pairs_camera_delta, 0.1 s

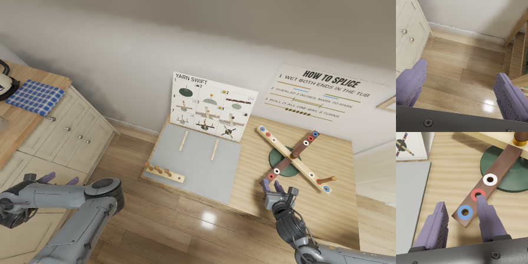R 312 223 725, 8 -41 91, 99 10 -5, 41. L -593 205 744, 3 -29 96, 97 22 4, 94. Camera 887, 0 -43 -90

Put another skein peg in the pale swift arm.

R: position x=-60 y=-4 z=+5 rotation rx=+0.0 ry=-4.3 rz=-9.0 | L: position x=+0 y=+0 z=+0
